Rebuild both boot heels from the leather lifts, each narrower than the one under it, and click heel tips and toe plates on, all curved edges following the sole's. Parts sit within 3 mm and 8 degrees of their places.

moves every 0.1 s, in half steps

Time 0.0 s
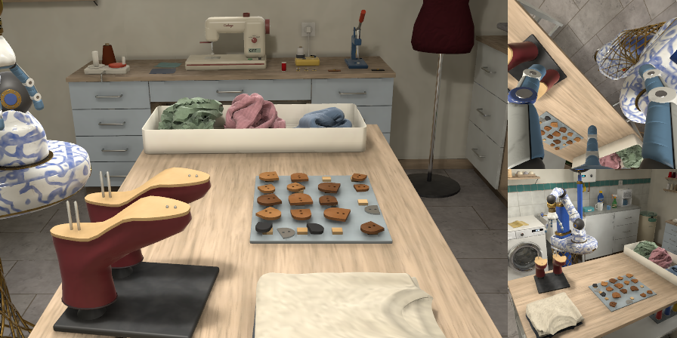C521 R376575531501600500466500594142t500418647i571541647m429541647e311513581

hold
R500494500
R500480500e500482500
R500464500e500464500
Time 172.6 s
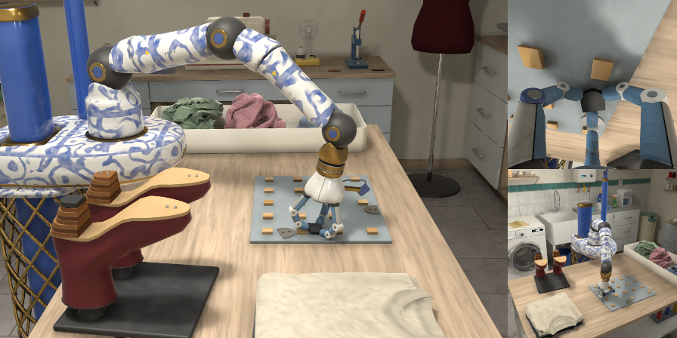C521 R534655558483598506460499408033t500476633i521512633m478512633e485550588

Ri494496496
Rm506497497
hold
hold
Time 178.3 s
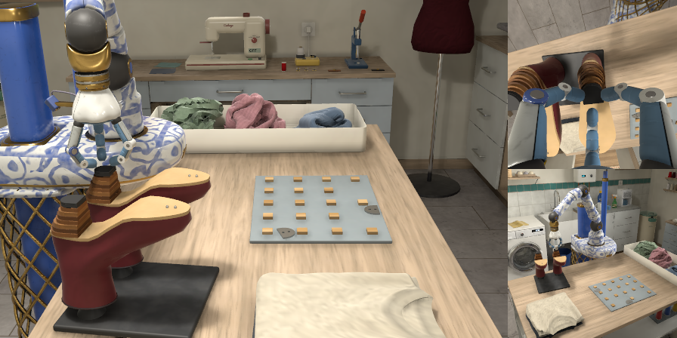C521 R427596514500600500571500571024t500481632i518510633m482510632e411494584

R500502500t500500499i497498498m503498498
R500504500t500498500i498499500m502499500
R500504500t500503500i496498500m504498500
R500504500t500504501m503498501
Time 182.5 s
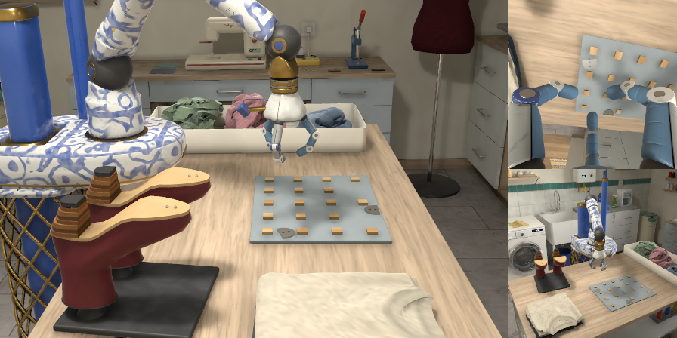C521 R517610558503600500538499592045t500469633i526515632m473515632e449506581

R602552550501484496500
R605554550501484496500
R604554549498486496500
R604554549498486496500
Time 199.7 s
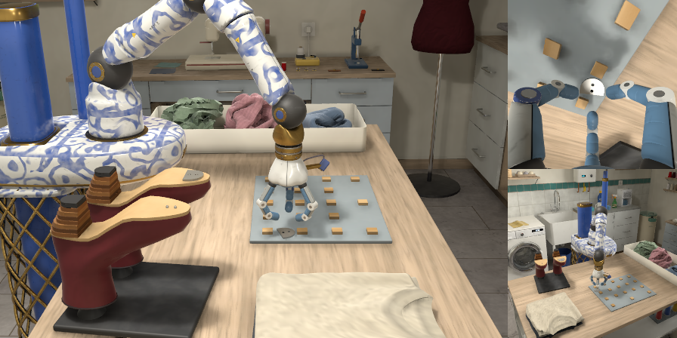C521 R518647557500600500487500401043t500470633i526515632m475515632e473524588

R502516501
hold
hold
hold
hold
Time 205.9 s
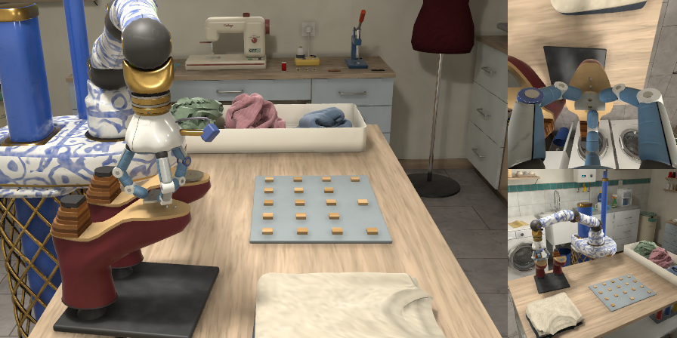C521 R461595472499600502440501420032t500474633i517510632m477514633e439533549

R534512498498502509500
R531516499498502506500
R518516499499502504500
R506512499t500504499i496498498m505496497
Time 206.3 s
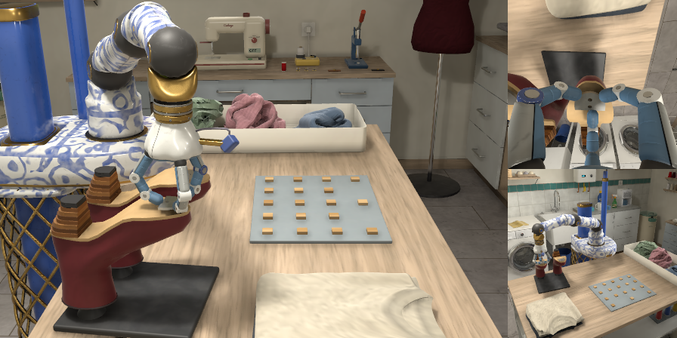C521 R466599472494600501439497421032t500474633i517510632m477514633e443540548

R500506500t500501499i498499499m502499499
R500502500t500499500i501500500m499500500
R500500500501500498500t500498500i501501500m499501500
R500500500t500497500i502501500m498501500
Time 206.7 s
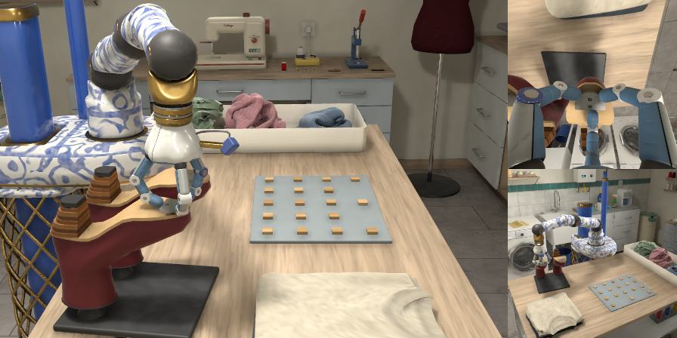C521 R466599472495600502439498421033t500473633i518510632m477514633e443541547

Rt500497500i506504500m497502500
Rt500499500i506504500m499500500
hold
R496492502498500496500i503502500
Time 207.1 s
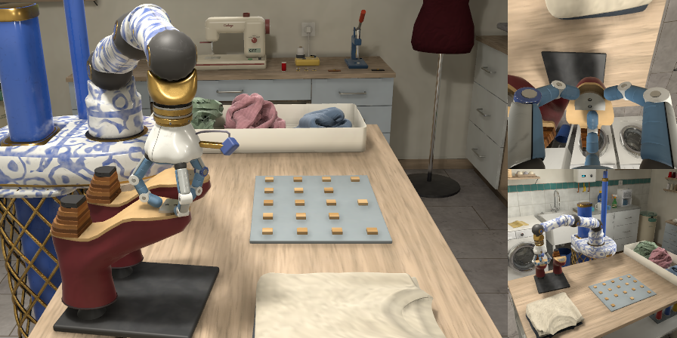C521 R466599472495600502439498421040t500471633i523513632m475515633e443541547

R492482507497500490500t500503500i499500500m501499500
R494482508497500490500t500509500i494496500m506497500
Rt500513500i490494500m510494500
Rt500511500i490494500m511494500
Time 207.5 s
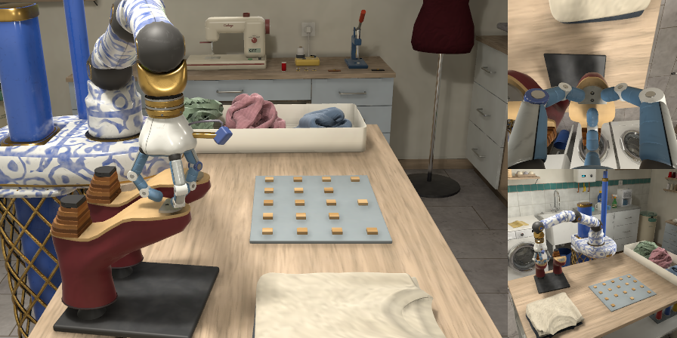C521 R465597473500600500439500421028t500479633i519511633m480512633e442533550

Rt500499499i498499499m502499499
R499502502t500496500i499500500m501499500
R500504500t500502500i498499500m503498500
R500504500t500503500
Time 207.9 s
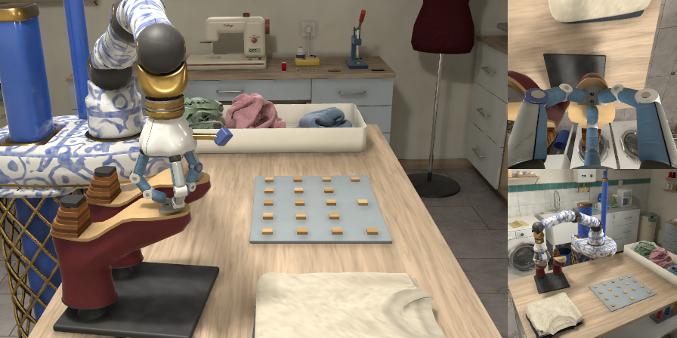C521 R466597473500600500439500421018t500482633i514508633m485508633e442533550

R500504500t500505500i497498500
R502508501t500502499i497498498m504498498
R502514501t500499500i499500500m501500500
R499516502t500501499i498499499m502499498
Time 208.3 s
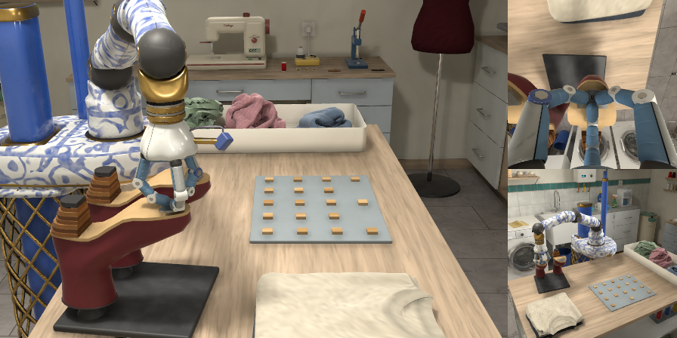C521 R466599473500600500439500421011t500485632i512507631m489506632e442534550

R499518502t500503498i495497497m504497497
R500522500t500506497i492496495m507496495
Rt500506497i491495495m508495495
R498508499t500504499i495497498m505497498
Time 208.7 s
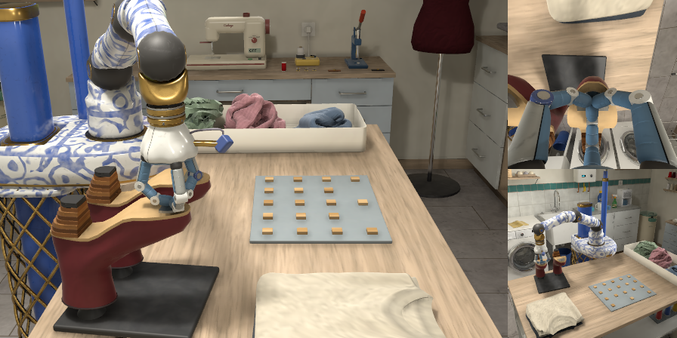C521 R466600473500600500439500421001t500490628i507504627m494503627e442533551

R498494499t500502501
R496476499t500498502i499500500m500501501
R489454502t500489504i509506502m491506503
R486454502t500482505i517510504m482511505
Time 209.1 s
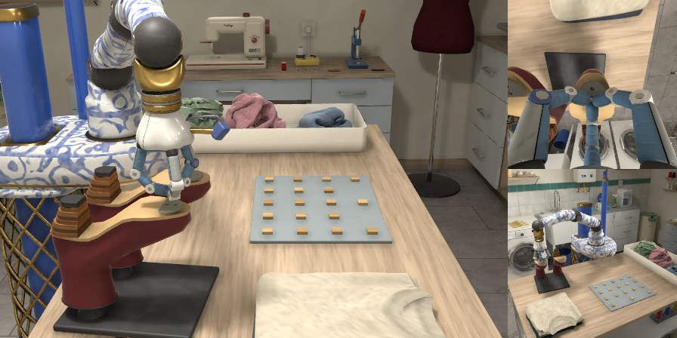C521 R464593473500600500439500421010t500484631i510506629m490506629e441532551

R486472502t500483503i518511504m481511504
R492488501
hold
hold
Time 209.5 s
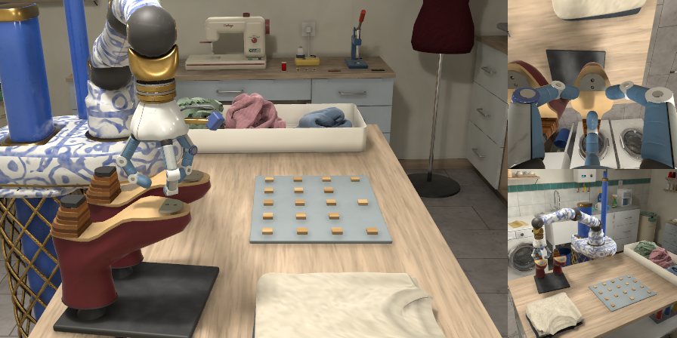C521 R463591473500600500439500421043t500470633i526515633m474515633e440531551

hold
R511522498
R520540497i497498500m503499500
R515530497t500505500i492495500m508496500
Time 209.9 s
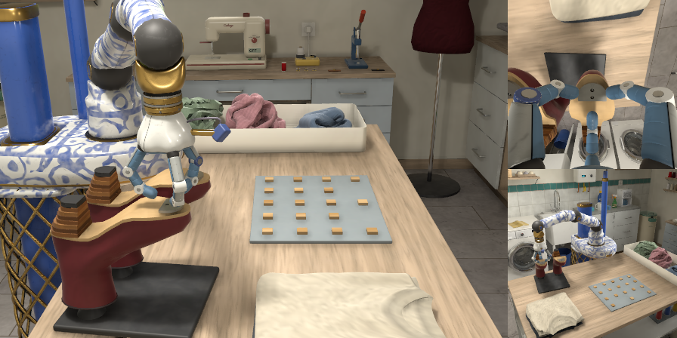C521 R465597473500600500439500421042t500470633i525514633m475515633e441533551

R506508499t500511500i489494500m511494500
Rt500513500i489494500m510494500
R500500500t500511499i495497499m505497499
R500502500t500502499i495497499m505497499
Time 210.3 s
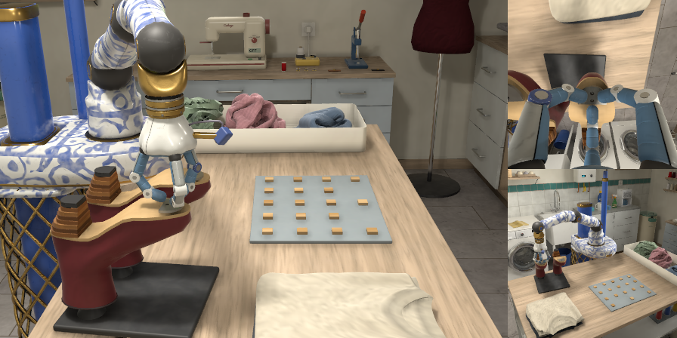C521 R465597473500600500439500421017t500484633i514508633m485509633e442533550

R500502500t500501500m503498500
R500502500t500498500i499499500m501499500
Rt500503498i496498497m504498497
R500502500t500501500i500499500m501500500
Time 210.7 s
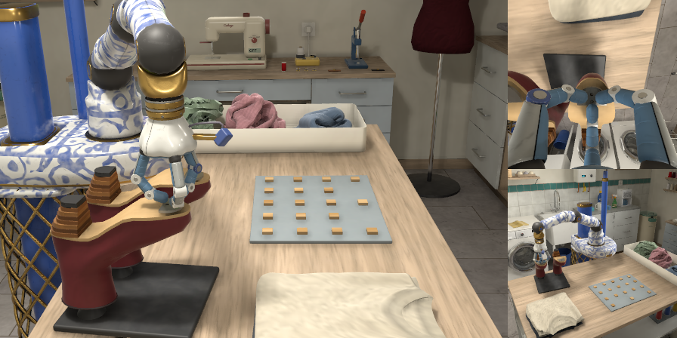C521 R465597473500600500439500421014t500483632i512507632m487507632e442534550

Rt500503499i496498498m504498498
R499502502t500501501i501501502m499500502
R499504502t500502499i498499499m502499499
R500512500t500500501i502501502m498501502
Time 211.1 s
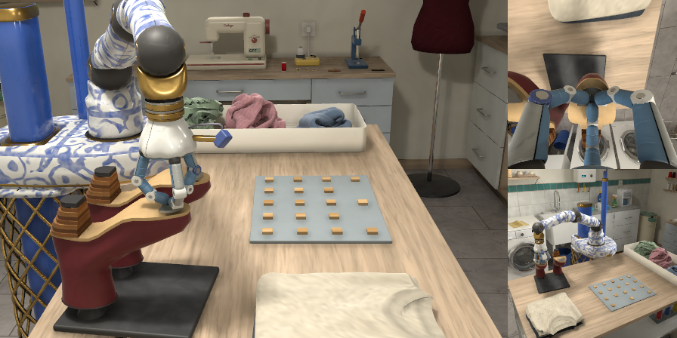C521 R465598473500600500439500421009t500486632i510506632m490506632e442533550

R502520501i502501501m499501501
R502524501i502501501
R500532500m498501501
R500532500i502501502m498500502
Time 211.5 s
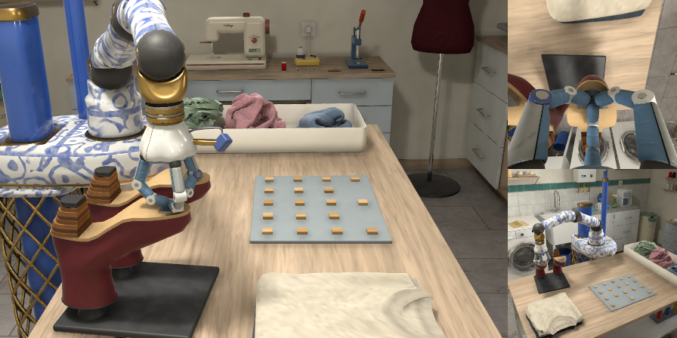C521 R465600473500600499439499421009t500487630i511507630m490507630e442533551

Rt500498502
R500518500t500501501i498498500m502498500
R500502500t500502500i496497499m503497499
R496476499t500498501i501500500m499499500
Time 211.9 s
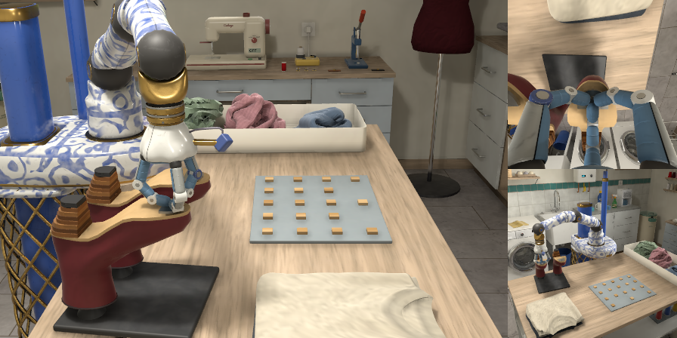C521 R465599473500600500439500421005t500488630i509505629m491505629e442533551

R490452500t500489502i510505502m490505502
R485454503t500483502i517509503m484509503
R486474502t500485502i515508503m485509503
R492490501t500492501
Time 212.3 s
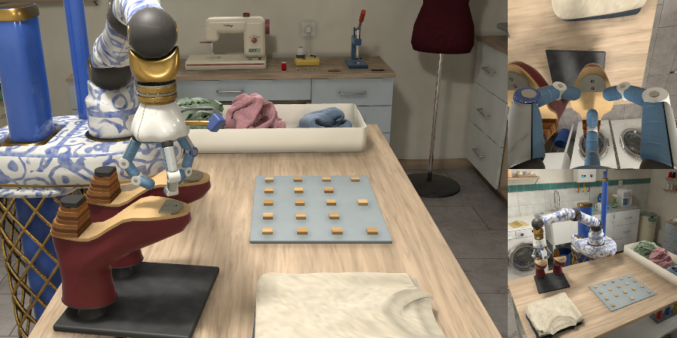C521 R463591473500600500439500421039t500471633i524513632m476513632e440531551

R497496500
hold
hold
R496490509t500497501i504502502m497502502
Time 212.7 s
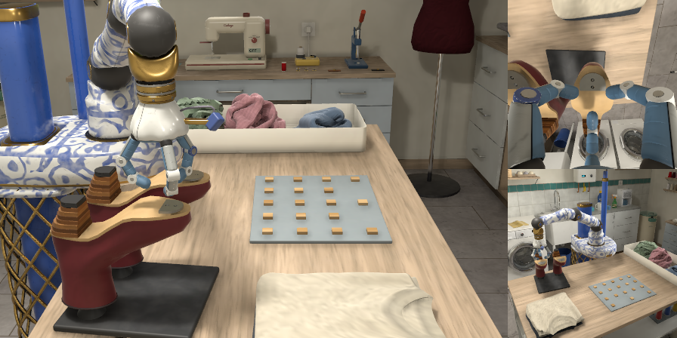C521 R462591473500600500439500421044t500470633i526515633m474515633e440531551

R492476524t500493506i508505509m492505509
R485456546t500486513i510506512m490505512
R478438561t500483512i511507509m489506509
R476434565t500481507i516509506m484509506
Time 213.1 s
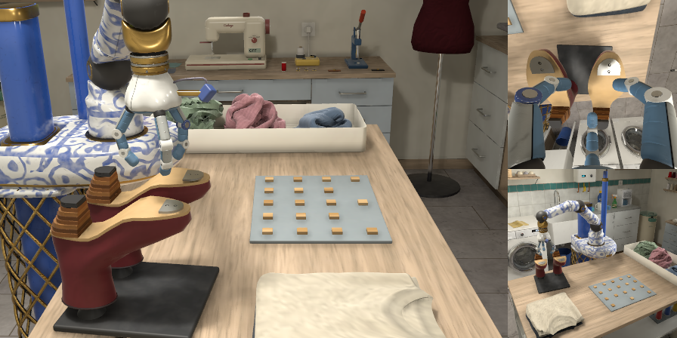C521 R459582482500600500439500421069t500457645i537521644m463521644e439517561

R479442557t500482502i517510503m483510503
R486460542t500482500i518511502m482511502
R491476526t500482499i517510500m483510500
R496488509t500481499i516509499m484509499
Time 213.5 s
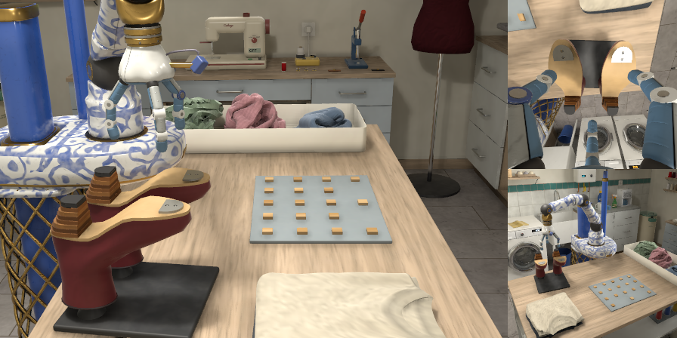C521 R456573492500600500439500421122t500431647i560535647m440535647e436507571

R499496502t500487500i514508499m486508499
R500500500t500493501
Rt500496500
Rt500496499
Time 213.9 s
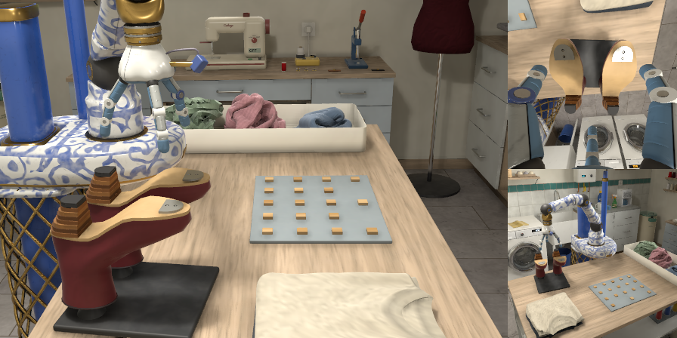C521 R456573492500600500439500421142t500419647i571541646m429541646e436507571

Rt500498499
Rt500499500
hold
hold
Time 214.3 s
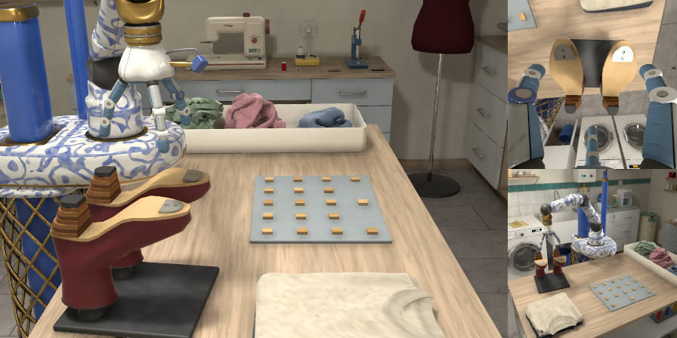C521 R456573492500600500439500421142t500418647i571541646m429541646e436507571

hold
hold
hold
hold
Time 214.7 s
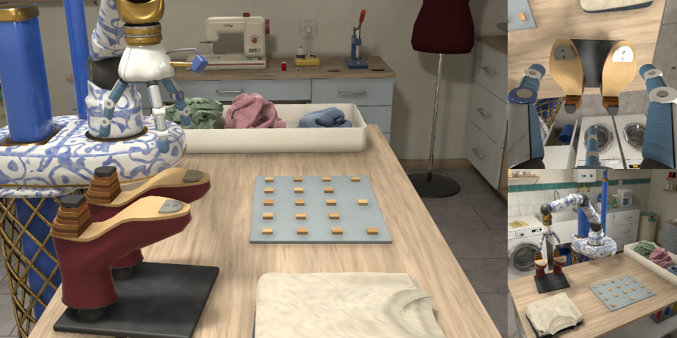C521 R456573492500600500439500421142t500418647i571541646m429541646e436507571

done
